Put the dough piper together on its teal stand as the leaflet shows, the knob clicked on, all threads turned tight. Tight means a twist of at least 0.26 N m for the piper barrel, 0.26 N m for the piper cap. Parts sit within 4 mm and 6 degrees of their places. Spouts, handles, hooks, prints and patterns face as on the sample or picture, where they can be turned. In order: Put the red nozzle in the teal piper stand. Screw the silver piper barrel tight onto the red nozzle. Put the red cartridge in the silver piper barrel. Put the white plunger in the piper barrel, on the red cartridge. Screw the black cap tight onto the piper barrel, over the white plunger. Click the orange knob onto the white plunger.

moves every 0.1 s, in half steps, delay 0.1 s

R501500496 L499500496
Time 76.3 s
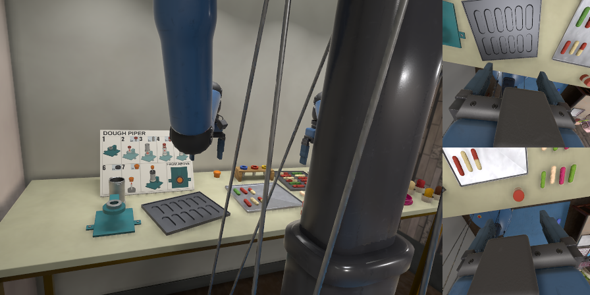C516 R596576492500600500592500538094e588544413 L494577477500600500592500538094e489537395

B502499503
B506497510
R501502498 B511494519
L502502501 B516491528
B521488536
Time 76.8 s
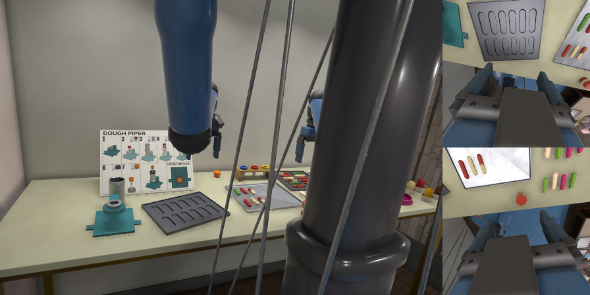C516 R591576497500600500591500542094e586544417 L489576478500600500591500542094e488537396

B526486543
B529484548
B531484552
B532483554
B532483554
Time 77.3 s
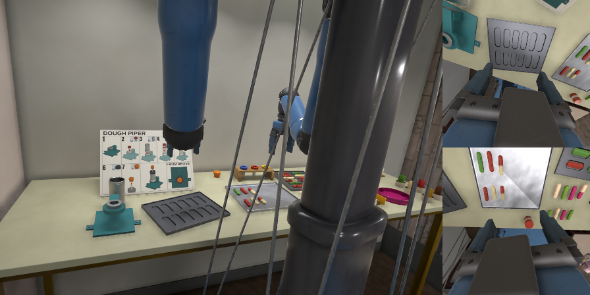C516 R567577522500600500582500557094e577544440 L470576485500600500582500557094e484537403

B531484553
B530485550
B527486545
B523488539
B518490531
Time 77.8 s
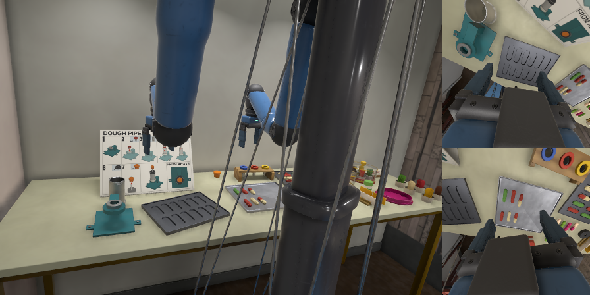C516 R536577541500600500570500572094e562544464 L448577487500600500570500572094e477537409

B513493523
B507496514
hold
hold
hold
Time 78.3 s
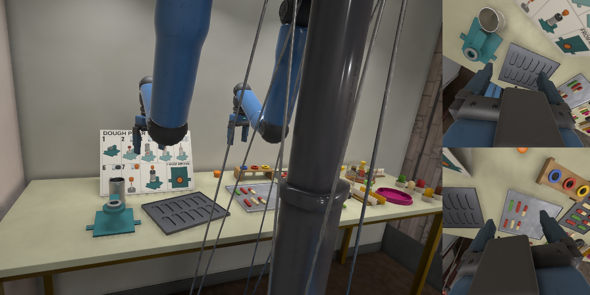C516 R526577546500600500565500576094e554544472 L441577486500600500565500576094e474537411

hold
hold
hold
hold
hold
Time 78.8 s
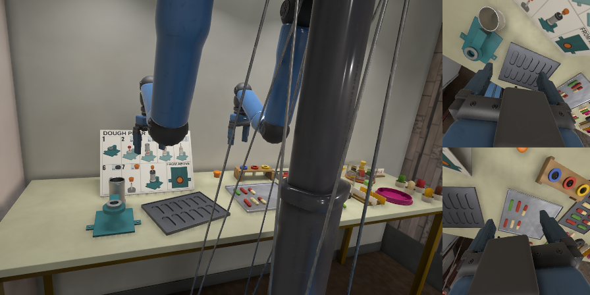C516 R526576546500600500565500576094e554544471 L442577486500600500565500576094e474537411

hold
R508504502 L504498495
R513514512502498501492
R520528529500494500500
R530540545500492500484
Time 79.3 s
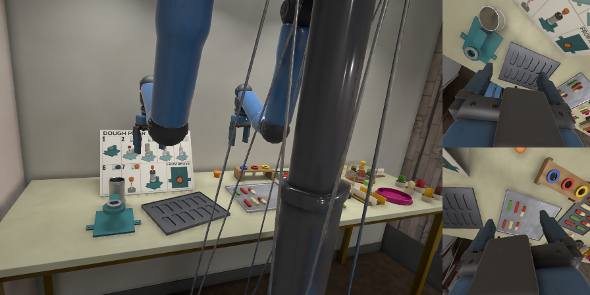C516 R528578548500600500564500577094e555544472 L442576486500600500565500576094e474537411

R539550556500490500500
R545556562500490500475
R546558567500490500500
R546560567502488501467
R546558567502488501500
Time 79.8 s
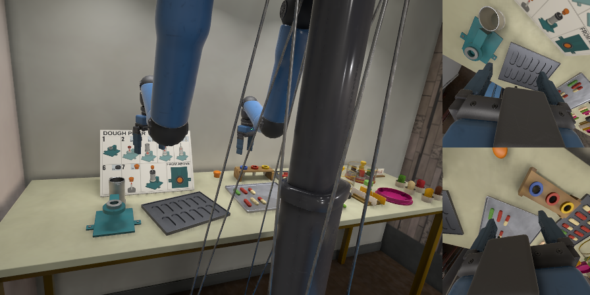C516 R538593565500600499557501582081e555542482 L442576486500600500565500576094e474537411

R546556567502488501481
R542550559503490499500
R535542549503492499500
R525530533500494500500
R516516517500496500500
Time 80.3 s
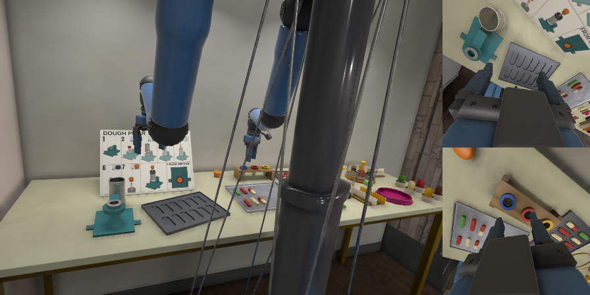C516 R549607581500600499549501587055e557535498 L442576486500600500565500576094e474537411

R507506504
R503500497503500499497
hold
R503500497
hold
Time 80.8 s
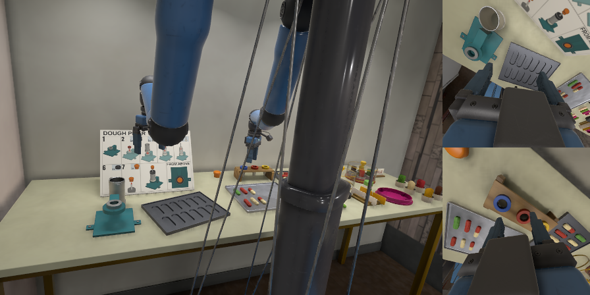C516 R550608583501600500547500588055e557534501 L442576486500600500565500576094e474537411

hold
hold
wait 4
R504500495
hold
hold
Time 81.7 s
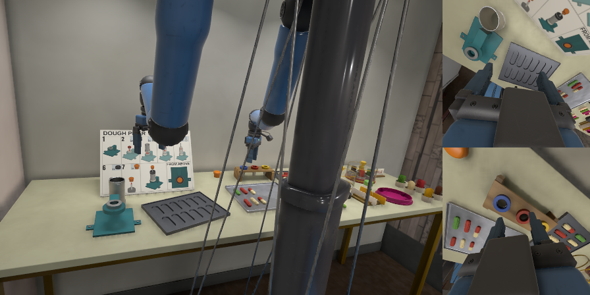C516 R550608583501600500548500588052e557534501 L442576486500600500565500576094e474537411

hold
R510506501
R522514505
R528526505
R527536502
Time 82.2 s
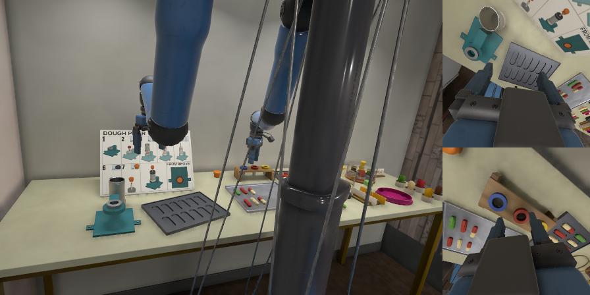C516 R553610584500600500547500588052e558533502 L442576486500600500565500576094e474537411

R516534501
R507526498
R501512496
R502502494
hold
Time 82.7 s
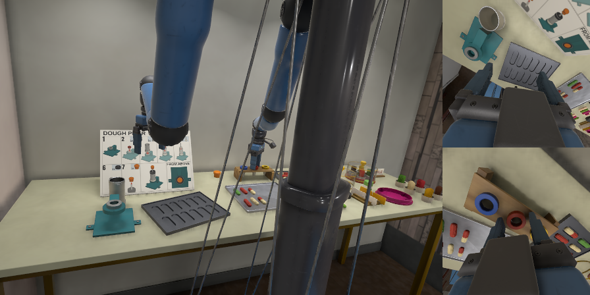C516 R555618585500600500548500588052e559531506 L442576486500600500565500576094e474537411

R502498494500500500480
hold
hold
hold
hold
hold
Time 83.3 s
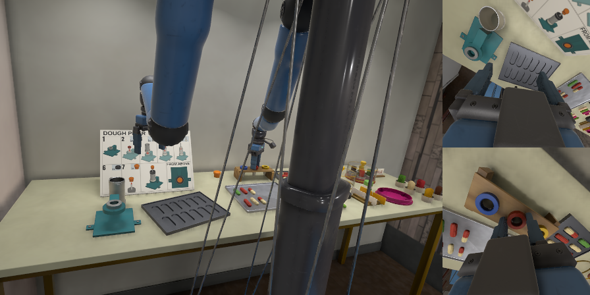C516 R555618584501600500547500588038e559531506 L442576486500600500565500576094e474537411

hold
hold
R503488497500500500494 L497502489500498500500
R503472497 L491504474500496500497
R501450496 L481506454500494500500
R499432496 L470510434500492500495
